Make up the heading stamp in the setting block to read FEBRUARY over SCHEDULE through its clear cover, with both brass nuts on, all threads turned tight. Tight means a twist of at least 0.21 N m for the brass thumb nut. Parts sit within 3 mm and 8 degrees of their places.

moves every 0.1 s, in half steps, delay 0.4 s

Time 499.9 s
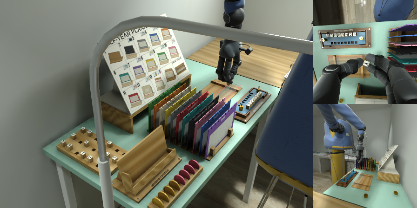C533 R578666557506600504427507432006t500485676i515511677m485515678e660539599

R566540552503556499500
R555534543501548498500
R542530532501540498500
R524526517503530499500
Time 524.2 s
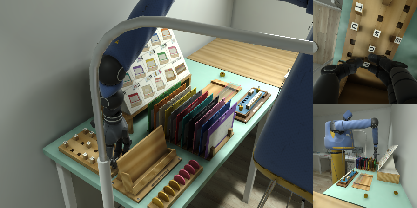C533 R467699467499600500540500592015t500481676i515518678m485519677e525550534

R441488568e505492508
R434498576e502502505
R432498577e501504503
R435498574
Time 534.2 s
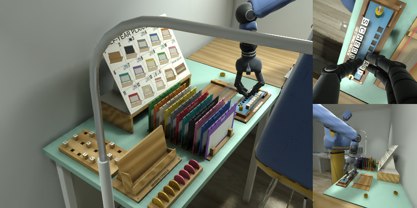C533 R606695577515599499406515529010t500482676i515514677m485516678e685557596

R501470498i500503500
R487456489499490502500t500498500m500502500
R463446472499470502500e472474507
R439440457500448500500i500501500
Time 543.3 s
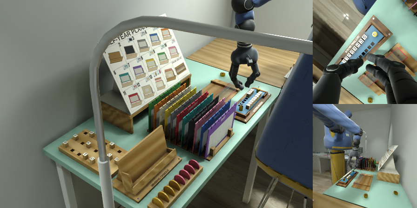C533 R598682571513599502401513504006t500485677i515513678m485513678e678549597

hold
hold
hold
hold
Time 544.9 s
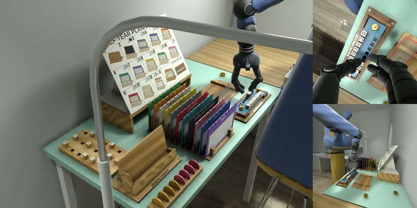C533 R598685570513599502401513510018t500479677i515519678m485519678e678553597

R414432437497420501500e408454503
R407440435497418501500e401458498
R404456431497420501500e396468494
R398474429497420501500e391476490
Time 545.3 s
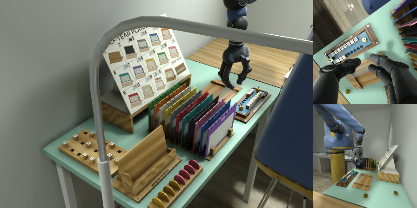C533 R582672559509599508409511461020t500478677i515520678m485520678e662545599

R396486429497420501500e391486489
R396494429496420501500e395496484
R394496428496420501500e396498477
R397496427497420501500e399500474
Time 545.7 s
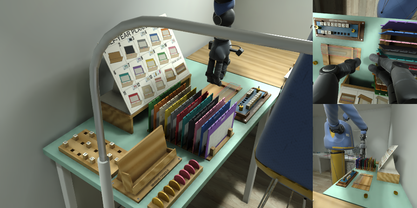C533 R560660545503599511450511414020t500478677i515520678m485520678e637535599

R395496426497420501500e404502472
R392496427496420501500e406502466
R393496430496420501500e410502461
R394496428497420501500e408496454
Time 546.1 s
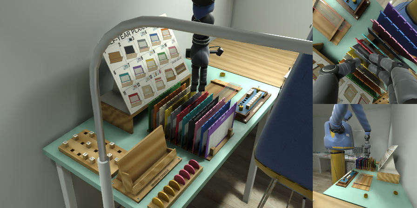C533 R534659527497600508517509402020t500478677i515520678m485520678e603531592

R396500429498420499500
R395508430498420499500
R399518432500420500500
R401536433500420500500e408518437
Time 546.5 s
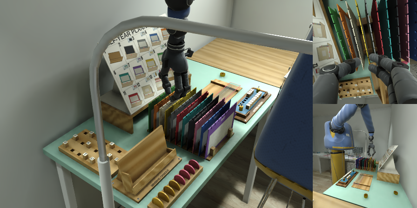C533 R512659513495600504566506425020t500478677i515520678m485520678e585530585

R404550436500422500500e407522428
R403556438500420500500e410528425
R405556438500420500500e413528418
R407556439502422501500e415524410
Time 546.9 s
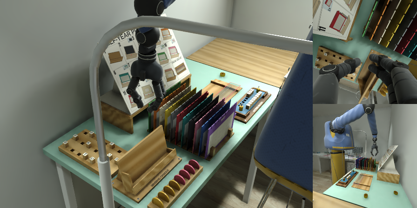C533 R489662498496600500598504478020t500478677i515520678m485520678e562531571

R407554439501424503500e421522406
R415550442501428503500
R425546450502436501500
R440538461501446503500e453534430
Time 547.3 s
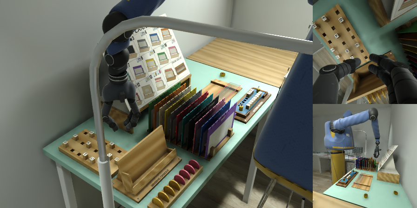C533 R468675483499600498592502539020t500478677i515520678m485520678e540536552

R453532470501458503500e472546460
R474528484501470503500e484542479
R491522495501480503500
R499510502501490503500
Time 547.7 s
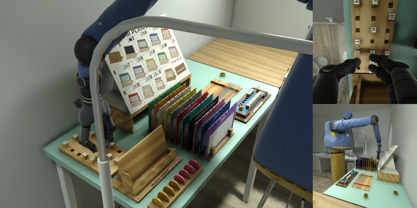C533 R449686471500600499559501581020t500478677i515520678m485520678e523540530

hold
hold
hold
hold
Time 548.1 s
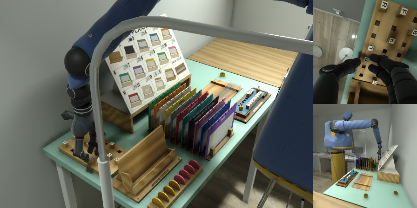C533 R444692468500600500541500591020t500478677i515520678m485520678e519547523

hold
R503498499
R504500499
hold
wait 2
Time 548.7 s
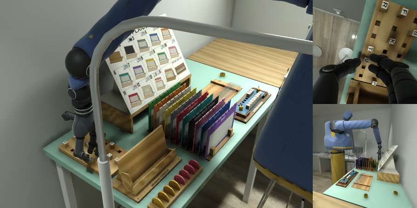C533 R444692468499600500540500591020t500478677i515520678m485520678e519547523

R501508498500504500500
R501518498500506500500
R503520499500506500500
R501518498500506500500t500505500i500495500m500496500
R501510498m500495500
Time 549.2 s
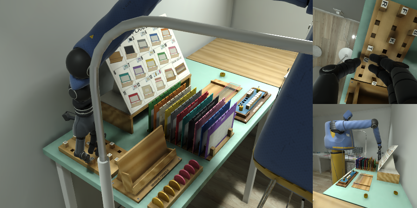C533 R444693468499600500540501591020t500478677i515520678m485520678e519547523

Rt500505500i500495500m500495500
R503500499t500501500i500499500m500499500
Rt500504499i500497499m500497499
R501486498t500506498i500496499m500496499
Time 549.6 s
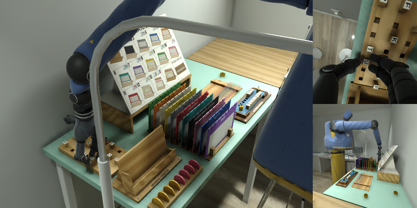C533 R444698468500600500545501589016t500480677i515518678m485519678e518552523

R501472498
R501470498i500497499m500496499
R501474498m500495498
R503484499
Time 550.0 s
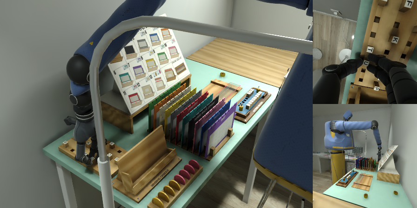C533 R445698468500600500545501589010t500483677i515515678m485516678e518552523

hold
hold
R509484505500512500500
R523468513500528500500
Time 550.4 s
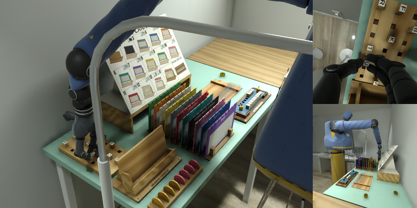C533 R444692468499600500545501589006t500486676i515512677m485515678e519548524

R547456530499544502500
R571452545497558501500
R588444557497570501500
R597440562498578499500
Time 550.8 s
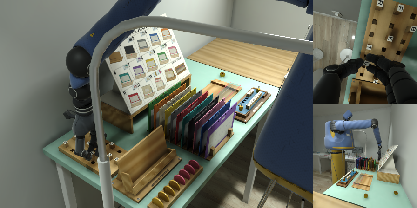C533 R445691469499600500548501588006t500486676i515512677m485515678e520547525

R599438561498580499500e586482599
R597440560498578499500e587480589
R595440560498578499500e594482587
R596442558498578499500e595484579
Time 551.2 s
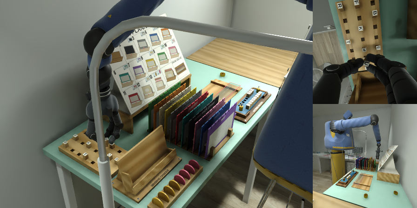C533 R459680478497600499580503559006t500486676i515512677m485515678e532544544

R599446561500580500500e598480571
R598452563500580500500e600482566
R602464564501580498500e601488562
R605474568501582498500e602486554
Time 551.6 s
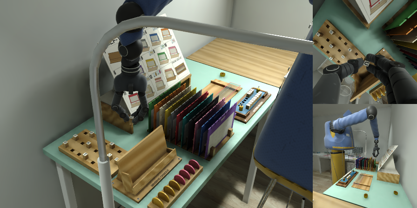C533 R484665494494600499600506494006t500486676i515512677m485515678e559538570

R608488566501580498500e601464543
R610496567503580499500e601468538
R608498566503580499500e607492540
R607500568503580499500e615506541
